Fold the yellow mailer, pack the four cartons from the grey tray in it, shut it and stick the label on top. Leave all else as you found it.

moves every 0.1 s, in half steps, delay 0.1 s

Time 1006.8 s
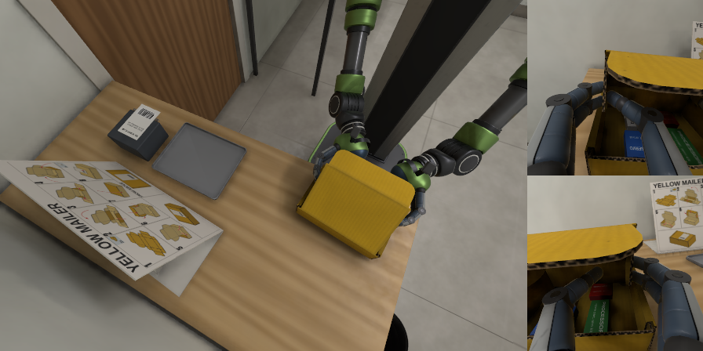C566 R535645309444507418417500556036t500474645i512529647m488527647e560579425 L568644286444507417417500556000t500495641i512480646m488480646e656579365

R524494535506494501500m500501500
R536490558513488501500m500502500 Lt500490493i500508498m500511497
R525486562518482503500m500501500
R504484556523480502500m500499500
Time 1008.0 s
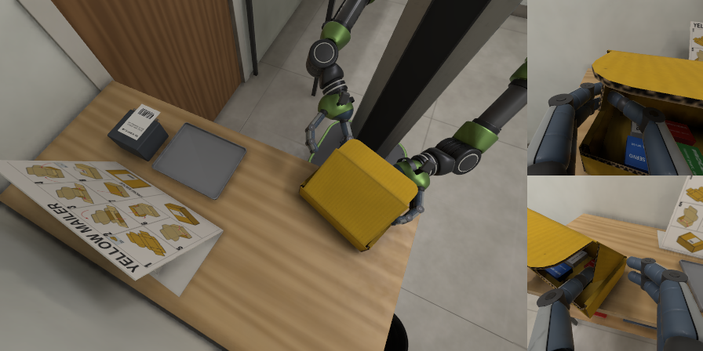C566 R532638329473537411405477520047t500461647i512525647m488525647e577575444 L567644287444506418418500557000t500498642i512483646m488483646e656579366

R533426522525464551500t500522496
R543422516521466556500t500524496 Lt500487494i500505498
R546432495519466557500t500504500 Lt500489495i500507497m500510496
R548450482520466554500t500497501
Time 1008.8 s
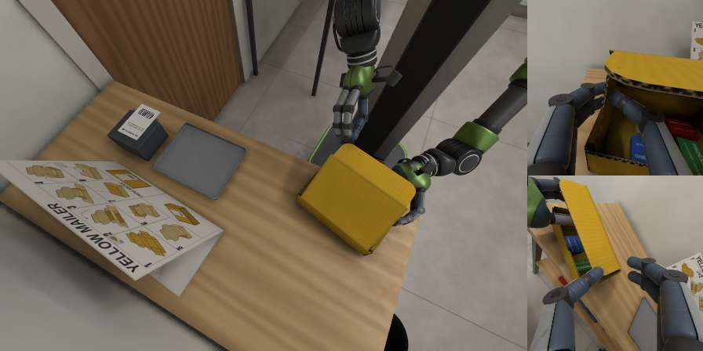C566 R544620328482553417437429469033t500475645i512525647m488525647e569574451 L568644287444507417417500556000t500498643i512484645m488483646e656579365

R525500400553484535500
R531502403557486530500
R539510419555490520500
R544526439551494506500
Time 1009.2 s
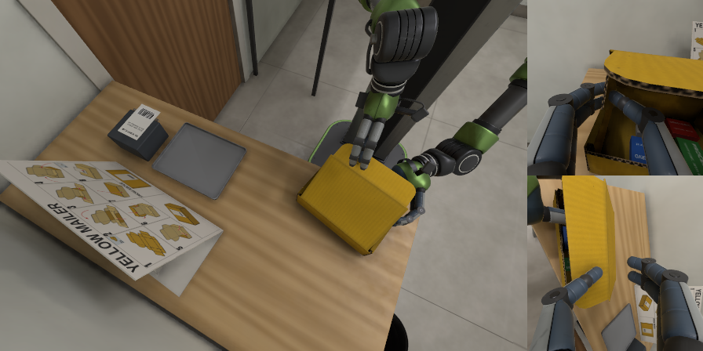C566 R548621310477572435458432440034t500474645i512525647m488525647e560579422 L568644286444507417417500556000t500498643i512484645m488483646e656579366

R538538467542496495500
R525544487533498489500t500498501 L499496503
R512538500520500490500
R502526503510500494500t500495502
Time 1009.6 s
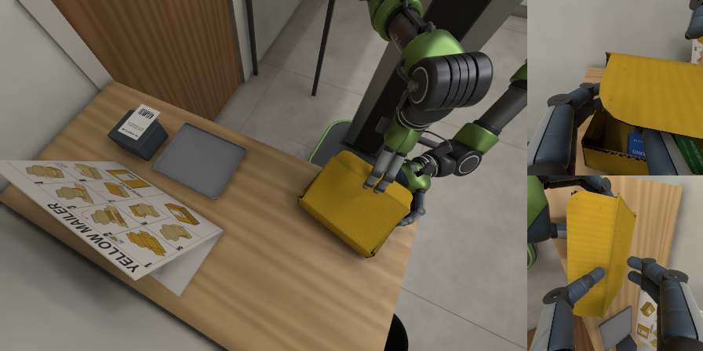C566 R555627302478587456461451422031t500477644i512525647m488525647e560576399 L568645286444507417417500556000t500498643i512483645m488483646e656579365

Rt500495502
Rt500494503
Rt500493503
Lt500491495i500508498
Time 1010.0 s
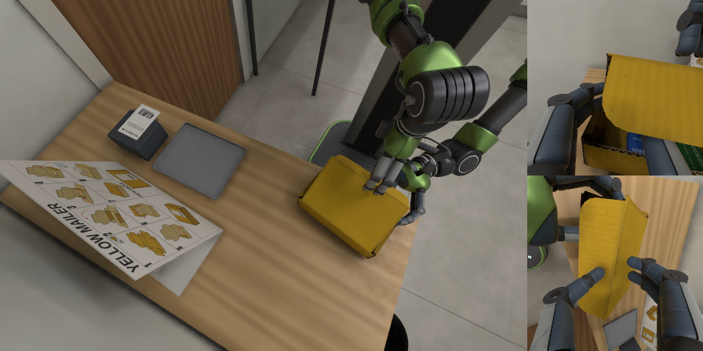C566 R556629303480590461460456419032t500476645i512525647m488525647e560576397 L568645286444506417417500556000t500498643i512483645m488483646e656579365

R498506501t500494502 Lt500496498i500504499m500505498
R501500502498500501500 Lt500501500i500499500m500499500
R503498501t500495501 Lt500502500i500498500m500498500
Lt500503500i500497500m500497500
Lt500504500i500497500m500497500
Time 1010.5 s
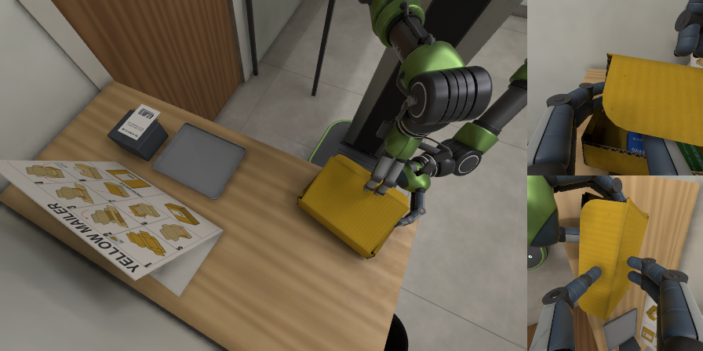C566 R556628303480590462460457419037t500471647i512525647m488525647e560575396 L568644286444506417417500556001t500500644i512481645m488481646e656579365

R499500503t500499500 Lt500514501i500491501m500491500
R499500503500500500500t500500499 Lt500523501i500487501m500487500
Rt500501500 Lt500521501i500490501m500491500
Rt500502500 Lt500514501i500496500m500497500
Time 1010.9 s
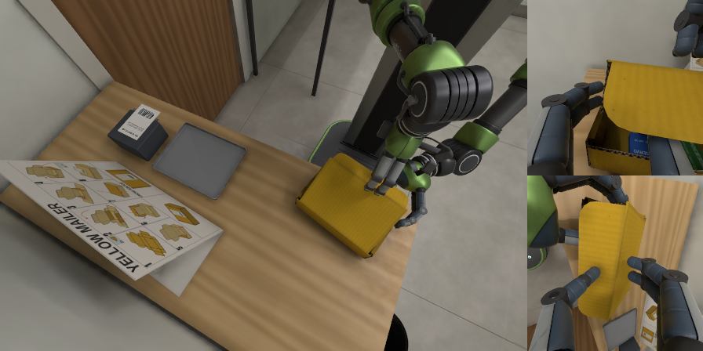C566 R556628303480590461460456419038t500470646i512525647m488525647e560575396 L568644286444507417417500556021t500512644i512474646m488474646e656579366

Rt500502500 Li500502500m500503500
Li500505500m500505500
Rt500502499 Li500505500m500505500
L500498504t500501500
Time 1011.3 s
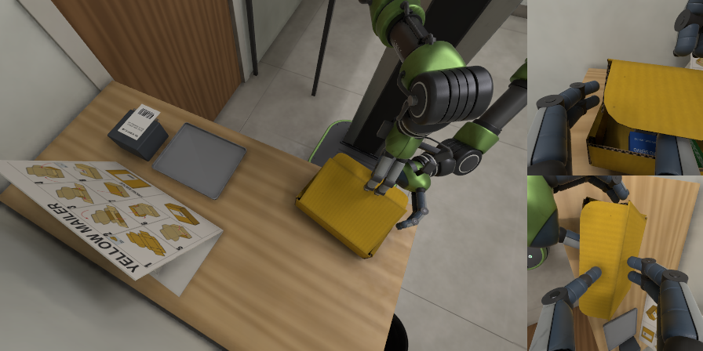C566 R556628303480590462460457419036t500472646i512525647m488525647e560575396 L568644286444507417417500556037t500525645i512471646m488472646e656579366

hold
Rt500501500
hold
hold
hold
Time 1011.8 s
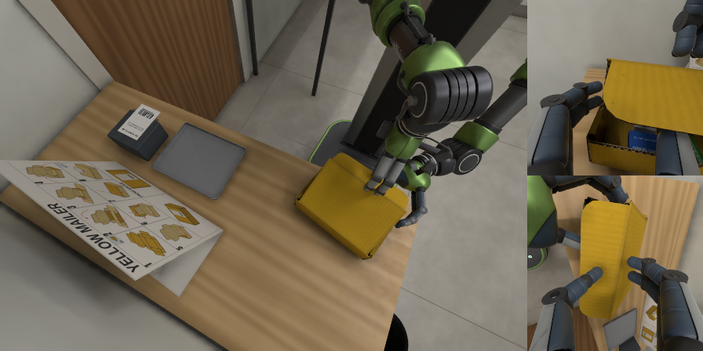C566 R556628303480590462460456419034t500474645i512525647m488525647e560575396 L568644287444507417417500556034t500526645i512474646m488475646e656579366

L524498527501504497500
L546496547501508494500
L556492540503518489500
L549488514504528483500
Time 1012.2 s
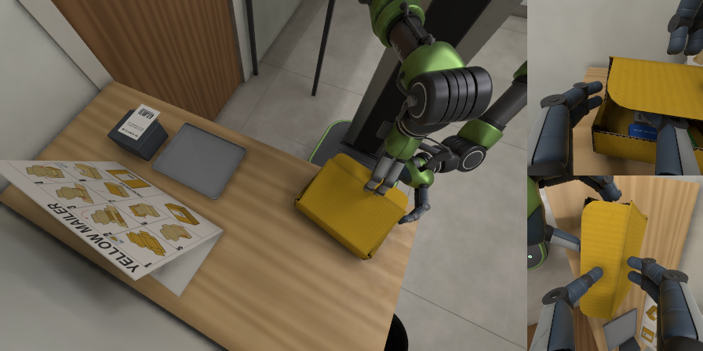C566 R556628303480590462460457419034t500474645i512525647m488525647e560575396 L571644290443508419418501558034t500526645i512474646m488475646e660578370

Rt500499500 L549488488504536476500
L558490464507544470500
L565490443513544464500
L564484422527532460500
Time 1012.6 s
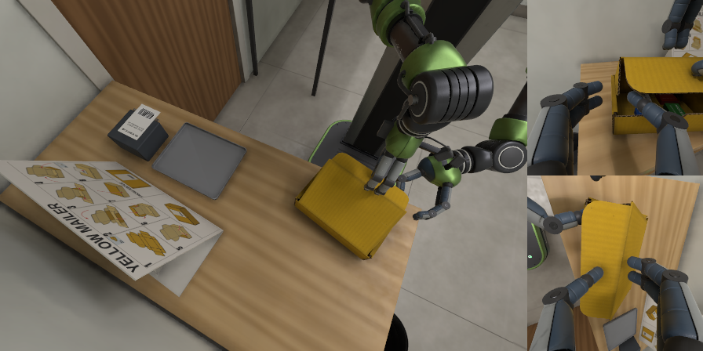C566 R556628303480590461460456419033t500475645i512525647m488525647e560575396 L580642291428518432433509573034t500526645i512474646m488475646e660578377

Rt500499501 L546474408537512458500
Rt500499501 L509466393543494459500
Rt500499501 L470464389544484461500
L433474393542486462500
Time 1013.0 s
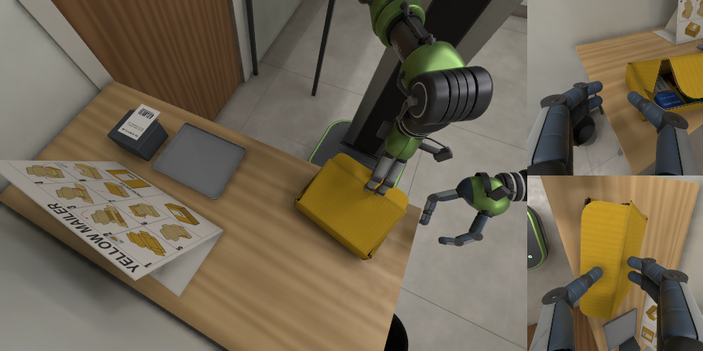C566 R556628303480590462460456419034t500474645i512525647m488525647e560575396 L589639275429547448445508583034t500526645i512474646m488475646e654579368

L407486407538490462500
L388498426534496464500
L378504449529500468500
Rt500499500 L376510476525502472500
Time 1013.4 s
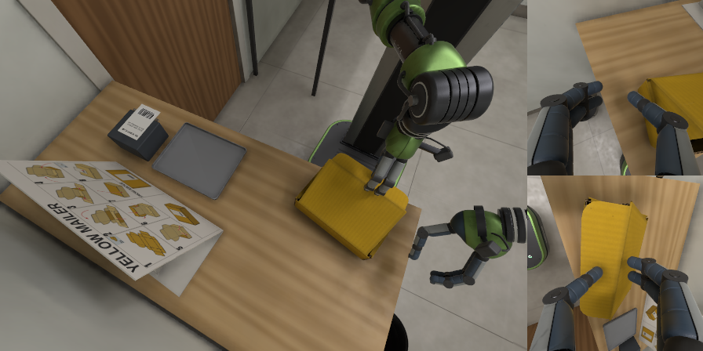C566 R556628303479590462460456419034t500474646i512525647m488525647e560575396 L575637257447574459440502580034t500526645i512474646m488475646e646577345

L381518502520504476500
L392526527515506479500
L404532543511508484500
L417542552509508487500
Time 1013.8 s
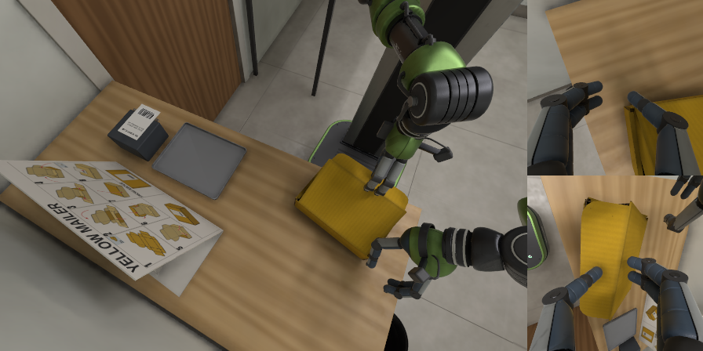C566 R556628302480590462460456419035t500473646i512525647m488525647e560576396 L553641256459586471442500581034t500526645i512474646m488475646e631570328

L429550552
L453558546
L476556536502502499500
L492536521
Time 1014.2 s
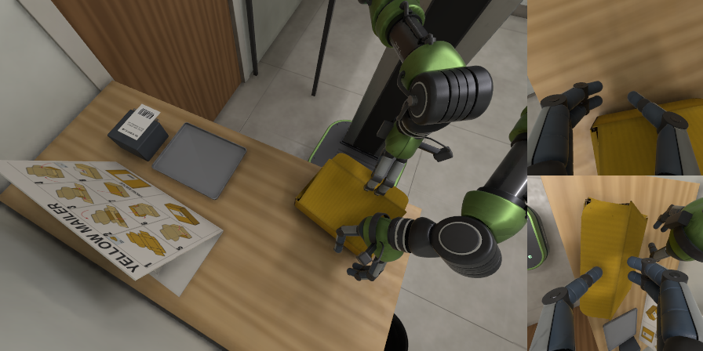C566 R556628303480590461460456419035t500473646i512525647m488525647e560576396 L540650264463590475445500583034t500526645i512474646m488475646e621564324

hold
hold
hold
hold
R496510505489508505500
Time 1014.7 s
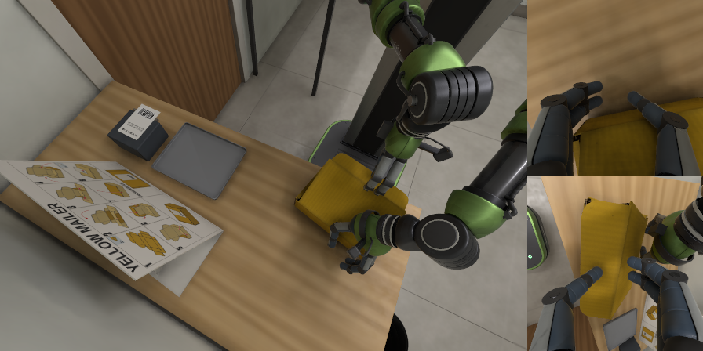C566 R556628303480590461460456419035t500473646i512525647m488525647e560576396 L539655267463590476445500584034t500526645i512474646m488475646e618563323

R491518508477514512500
R489526512468518517500
R490526511467516518500t500501500
R494524509465512520500
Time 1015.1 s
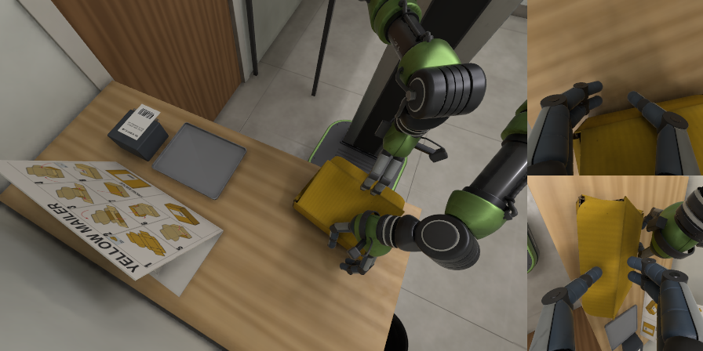C566 R555631303472584454458446427035t500473646i512525647m488525647e560577403 L539655267463590476445500584034t500526645i512474646m488475646e618563323

R497524507463510521500
R500522504464506522500
R503522505464502522500
R506526506465498524500
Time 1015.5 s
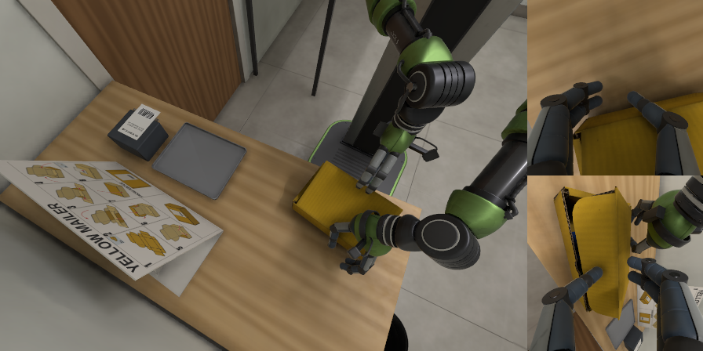C566 R554635304458569440461427443034t500474645i512525647m488525647e561579413 L539655267463590476445500583034t500526645i512474646m488475646e618562322

R508532509467498523500
R507524507476498515500
Rt500499500 L503502505t500501500
hold
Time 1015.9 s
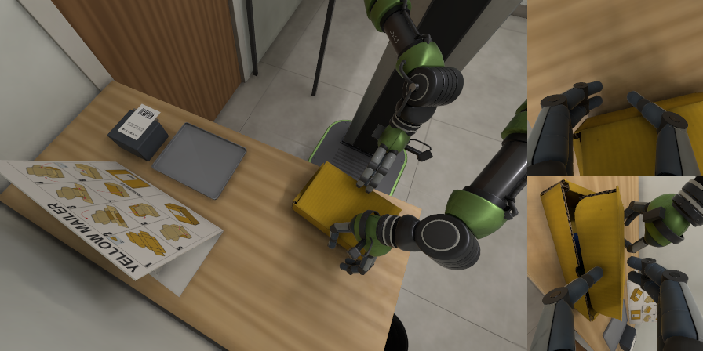C566 R555639305451551429472414458033t500475645i512525647m488525647e560579421 L539655267463590476445500583034t500525645i512474646m488475646e618562322

hold
R497512502502494499500t500498501 Lt500502501
R495522508507488496500
R495522510515490490500 Lt500502501
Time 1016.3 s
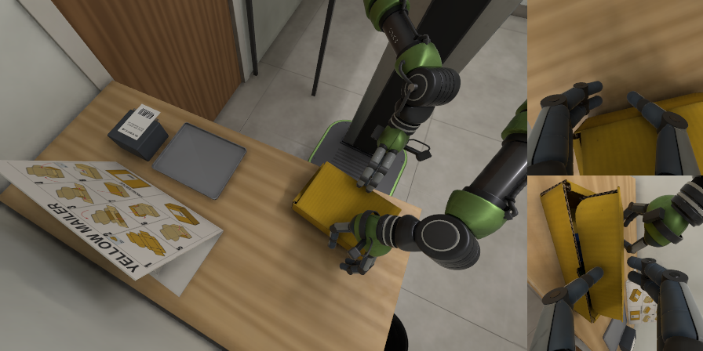C566 R555640306452549428473413459033t500475645i512525647m488525647e560579422 L539655267463590476445500583034t500525645i512474646m488475646e618562322

R499516510525496484500t500498501
R504506507532500480500
R504502507534500479500t500499500
R504500507534500479500
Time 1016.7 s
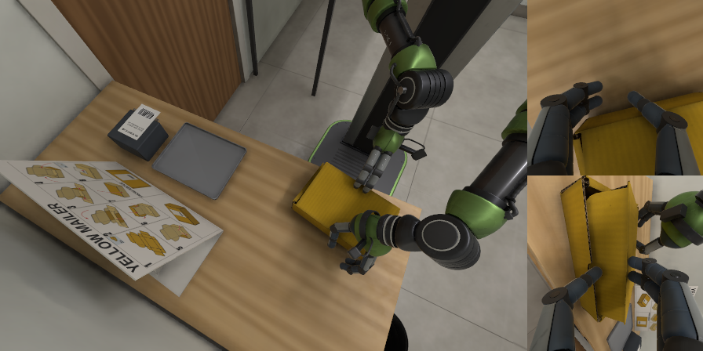C566 R555643307459562433467422447036t500473646i512526647m488526647e560579419 L539655267463590476445500583034t500526646i512474646m488475646e618562322

R504504507537500479500t500501499i500497499
R506508506537500479500
R506516506534500479500t500501500i500496499m500498499 Lt500501499
R503526505524500485500m500498499
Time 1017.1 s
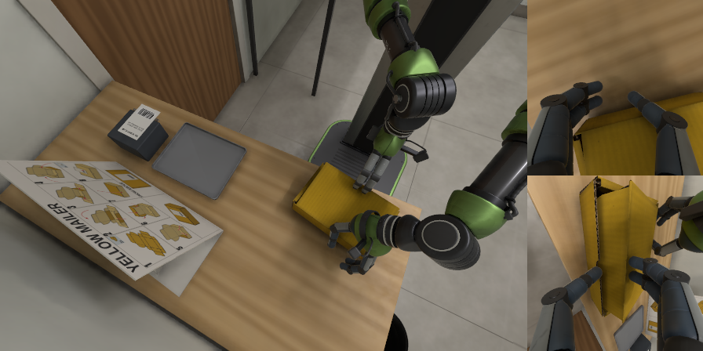C566 R556644309468579448459439432036t500473645i512527647m488526647e561578411 L539655267463590476445499584035t500527646i512474646m488475646e618562322

R503534505m500498499
R503538505i500497500m500498500
R503536505502500499500m500500501
R501532506m500500501
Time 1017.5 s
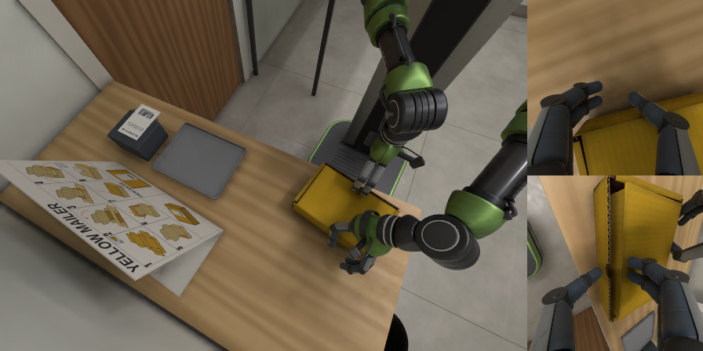C566 R556649309473586456455449427035t500473646i512526646m488525646e560578406 L539655267463590476445500584035t500527645i512474646m488475646e618563323

Rm500498501 Lt500501501
Ri500493500m500496501 L500502500500500500500
Rm500494501
Ri500490500m500493501
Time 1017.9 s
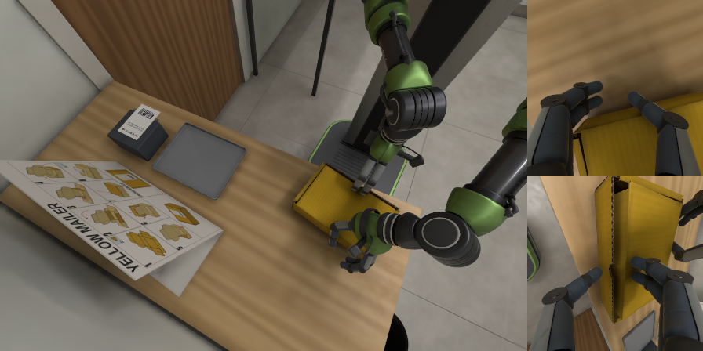C566 R557650310472585454455447428039t500473646i512530646m488530646e560578407 L539655267463590476445500583034t500526645i512474646m488475646e618562322

Ri500489500m500492501
Ri500488500m500491501
R500522500t500494500i500495501m500497501 L502500499t500506500i500496500m500495500
R500504500505500497500t500485500i500505501m500507501 L499492491t500516500i500487501m500487501
R500482500500500500500t500479500i500515501m500518501 L501476483t500528499i500479501m500479501
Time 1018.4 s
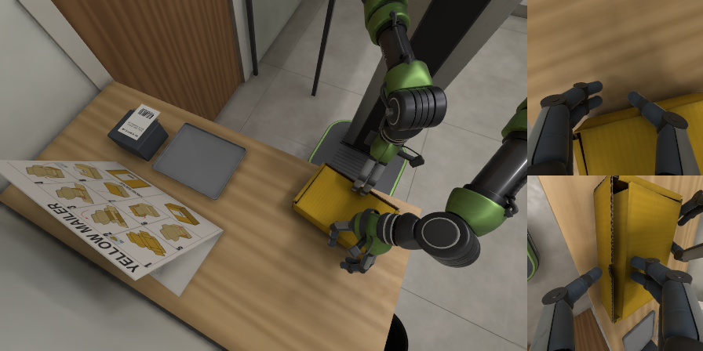C566 R557650310472584454455446429040t500473646i512530647m488530647e560578407 L539654267463590476445500583035t500527646i512474646m488474646e618562322

R498460501497502499500i500517500m500520500 L510446475t500529498i500481500m500481500
R494438506492504498500i500515499m500514499 L526422474498500504500t500513499
R485436526479514489500i500507499m500505499 L545420486492500510500t500500499m500495499
R473442543464524485500 L558432499489500516500t500494501i500498500
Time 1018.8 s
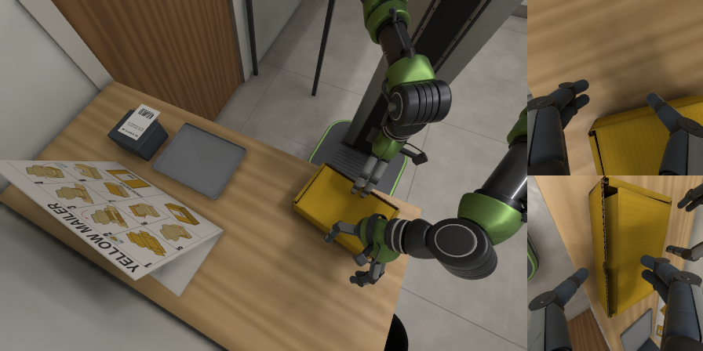C566 R556644309472584453454445430076t500453646i512545647m488548648e560578410 L540647263463590476445500583084t500555645i512454647m488454647e622565324

R465454553455532481500 L561452511487502520500
R460464553451534479500 L558466518485502521500
R460480549452534476500 L561482526484504524500
R460494546452532473500 L566494537485504526500
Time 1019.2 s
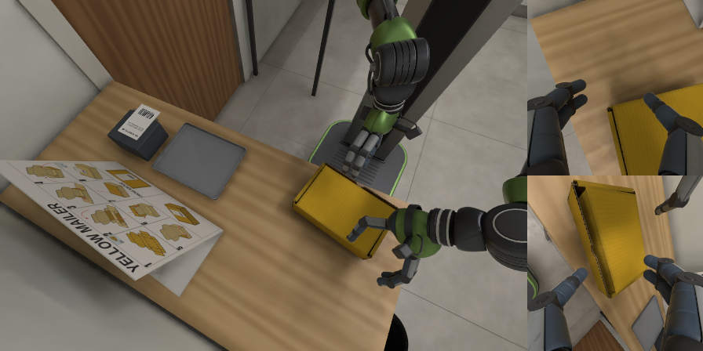C566 R551635317471574439438437454079t500452646i512548647m488548647e560579429 L550637264453583470446500584080t500549645i512452647m488453646e634573335

R462506545457526468500 L577502551485508526500
R463516547458522463500 L584504566485512526500
R467522545459518457500 L586504574485516526500
R469528538461516453500 L581506577485520526500
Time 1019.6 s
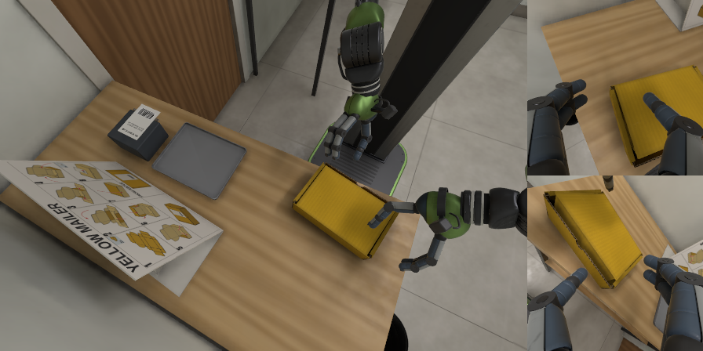C566 R544635325473561425420443483079t500452646i512548647m488548647e566576446 L563636272440572465450499586079t500549646i512452647m488453646e646578350

R476530527462514451500 L571508571485520528500
R483536515464510450500 L558516563484520531500
R489540502464508450500 L541530557486520535500
R493546493466506450500 L524548553486520537500
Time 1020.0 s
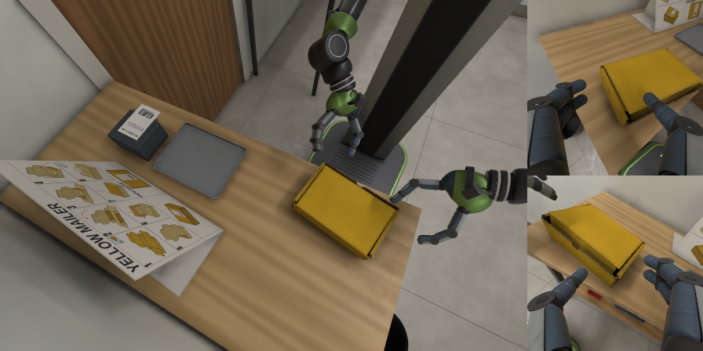C566 R539641330483549414405468501079t500452646i512548647m488548647e575575445 L576637285424557468461500592079t500549646i512452647m488453646e653579363

R492554484472504456500 L506568548488518534500
R491562478480502468500 L491582539491514527500
R490562473488502481500 L479582520495508515500
R494554471 L475572501
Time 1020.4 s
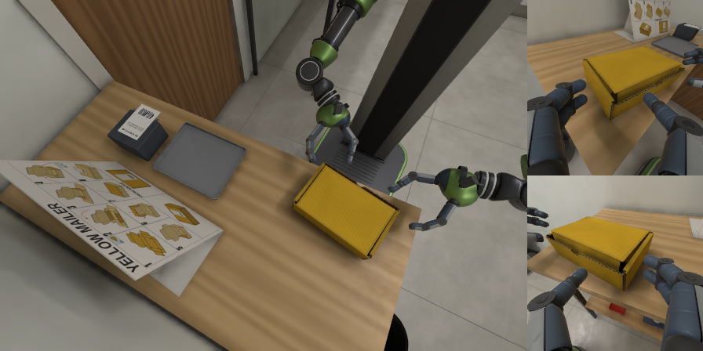C566 R538650327492536407400496507079t500452646i512548647m488548647e570578433 L578648293411537473471500596079t500549646i512452647m488453646e652579360

R497534480 L482544494
L492520498
hold
hold
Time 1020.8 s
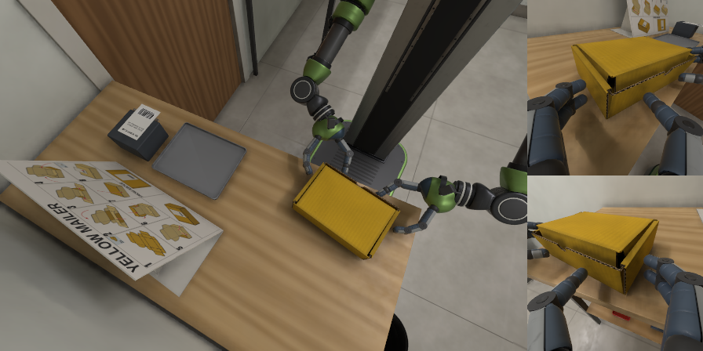C566 R537657323492534406400500508079t500452646i512548647m488548647e563579426 L574657293410534474473500596079t500549646i512452647m488453646e649578349

hold
hold
hold
L499500498
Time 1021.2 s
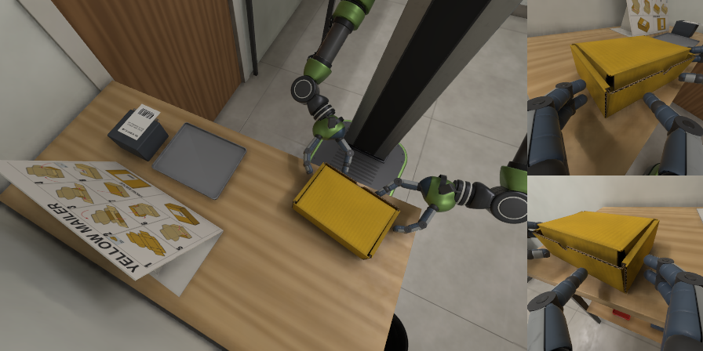C566 R537657324492534406400500508079t500452646i512548647m488548647e563579426 L574657294410534474473500596079t500549646i512452647m488453646e649578349

L501500497
hold
hold
hold
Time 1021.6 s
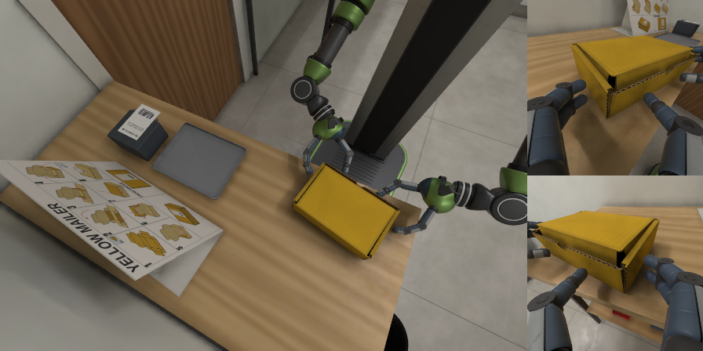C566 R537657323493534406400500508079t500452646i512548647m488548647e563579426 L574657293410534474473500596079t500549646i512452647m488453646e649578349

hold
R507500496 L494500506
R513500490 L490500511
R516500488 L486498516
